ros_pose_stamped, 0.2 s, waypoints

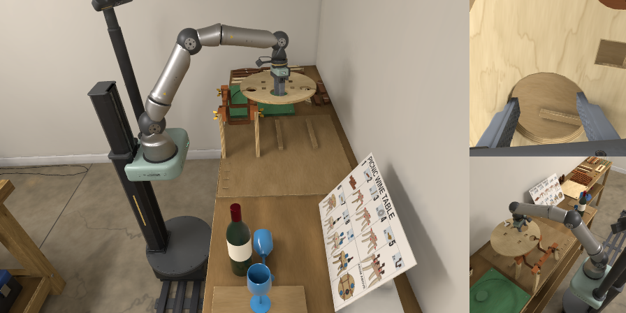R 597 121 287, 0 -16 -99, -24 96 -16, 61. Base. Camera 502 -1122 929, -8 78 -62, 100 4 -8
pose: {position: {x: 0.5973, y: 0.1210, z: 0.2866}, orientation: {x: 0.118, y: -0.990, z: 0.081, w: 0.011}}
gripper: {position: 0.0615}
base: {forward: 0.0000, left: 0.0000, turn_left: 0.000}

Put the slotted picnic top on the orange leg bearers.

pose: {position: {x: 0.5490, y: 0.1220, z: 0.2887}, orientation: {x: 0.124, y: -0.990, z: 0.068, w: 0.023}}
gripper: {position: 0.0732}
base: {forward: 0.0000, left: -0.0001, turn_left: 0.000}
